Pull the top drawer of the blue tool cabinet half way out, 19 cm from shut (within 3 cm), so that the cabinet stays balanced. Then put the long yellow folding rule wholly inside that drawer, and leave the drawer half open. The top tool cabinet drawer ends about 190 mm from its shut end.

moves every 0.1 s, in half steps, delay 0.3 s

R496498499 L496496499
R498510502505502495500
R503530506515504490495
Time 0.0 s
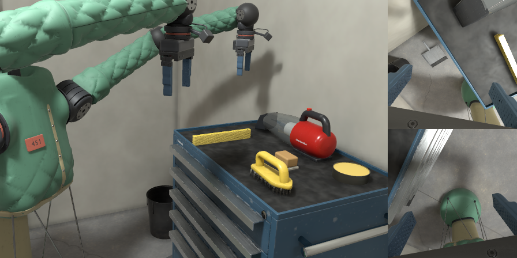C518 R488560498500600500464500407110e401526408 L548572634500600500464500407110e456548715

R505548505522506484500
R507560507527508481497e491560455
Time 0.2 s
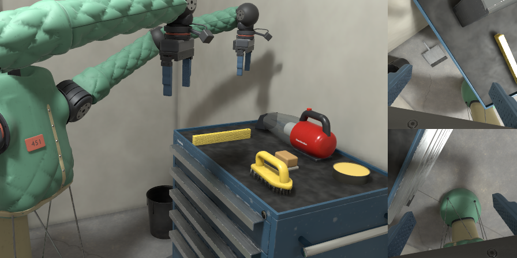C518 R488560498500600500464500407110e401526408 L548572634500600500464500407110e456548715

R508568509531508479500e486566452
R508566511533508478497e484570452
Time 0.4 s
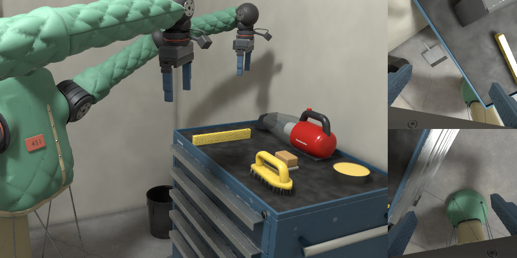C518 R488564499505600506463508408105e401529405 L548572634500600500464500407110e456548715

R508564513533510478500e484574452
R508564513531510477497e482574454
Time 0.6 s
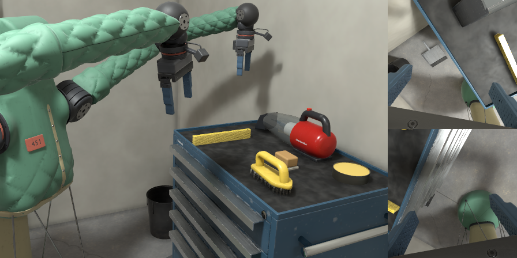C518 R490572500512598517461520410102e399535400 L548572634500600500464500407110e456548715

R508564511531508477500e481574458
R510564509533508478497e479576461
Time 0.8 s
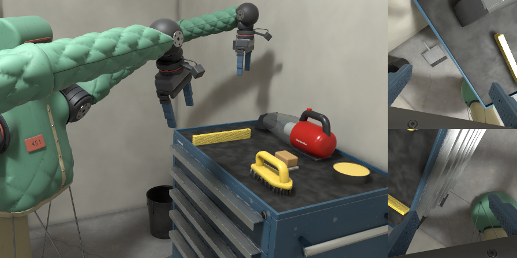C518 R491579501521594528460534415099e396542394 L548571634500600500464500407110e456548715

R510566509533510478500
R510564509531510477497 L498496498
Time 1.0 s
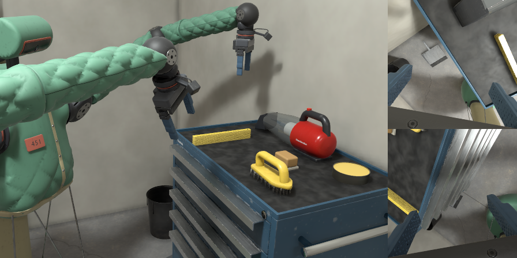C518 R492586503529588537460546421096e393549389 L548571634500600500464500407110e456548715

R508562509531508477500
R508564509533508476497
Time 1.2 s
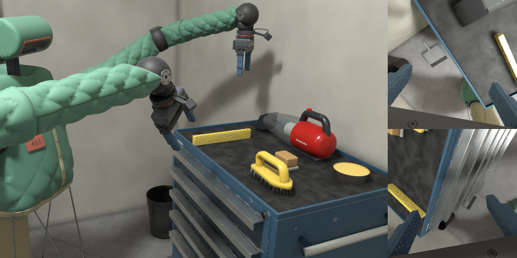C518 R493594504537580546462559428093e390556385 L548572634500600500464500407110e456548715

R507564507533510478500e484574478
R507562505531510479497
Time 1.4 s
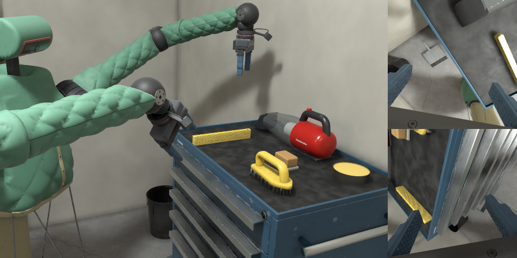C518 R495600505546572553465569437090e388564381 L548572634500600500464500407110e456548715

R507558505529508479500
R507556507529508479500e496586488
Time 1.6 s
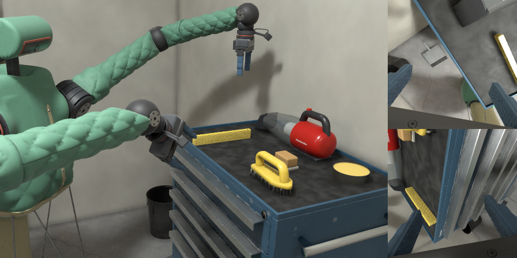C518 R496608506553561559469579447087e385572378 L548572634500600500464500407110e456548715

R505550505527508481500e499588494
R503538504522506484500e499588496 Le509492490
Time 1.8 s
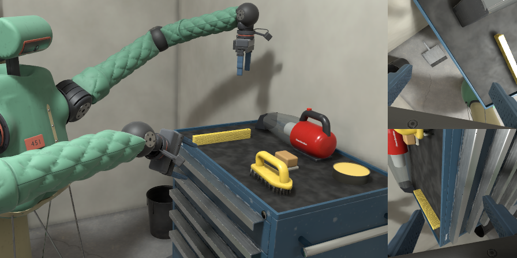C518 R497614506559550563474586457084e383580376 L548572634500600500464500407110e456548715

R501530504516504487500e500596502
R503530504514504488497e496608503
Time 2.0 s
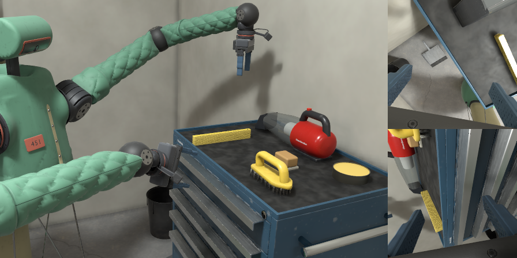C518 R498621507564538566479592467084e382589375 L548572634500600500464500407110e456548715

R505526503515504490491e495606507
R507524505516506489500e498604514
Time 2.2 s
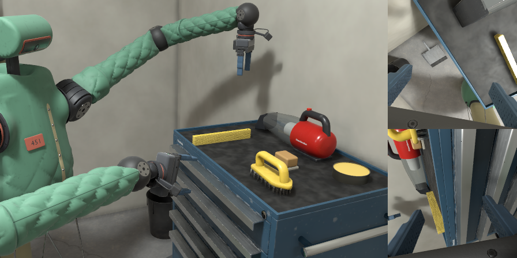C518 R498625508567530568483595475084e381598374 L548572634500600500464500407110e456548715

R509526505516506489500e497610519
R511524504516504487500
